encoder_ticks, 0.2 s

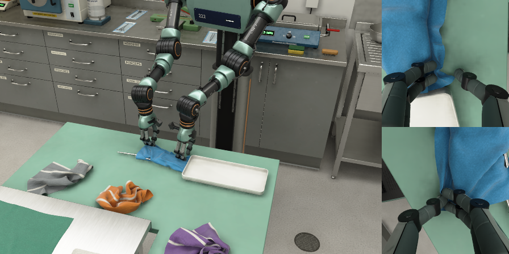R joints 35 -13 46 -2 -82 17, 578 -78 868, -1 14 -99, 99 -16 -3, 0, tips 0 -5 146, 12 3 148, -12 5 146. L joints 36 -14 45 -8 -81 5, 582 88 867, 0 -5 -100, -100 8 -1, 26, tips 0 23 145, 12 -21 147, -12 -20 146. Torso joints 861. Base. Camera 1760 734 1884, -74 -39 -55, -47 88 1
2450,1899,2572,2020,1120,2244,0,0,-5,146,12,3,148,-12,5,146,2455,1888,2562,1952,1125,2103,26,0,23,145,12,-21,147,-12,-20,146,861,0,0,2048

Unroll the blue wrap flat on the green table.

2452,1900,2563,2022,1125,2244,0,0,23,128,12,-20,134,-12,-14,135,2462,1886,2543,1942,1131,2110,29,0,23,146,12,-21,146,-12,-26,148,860,0,0,2048
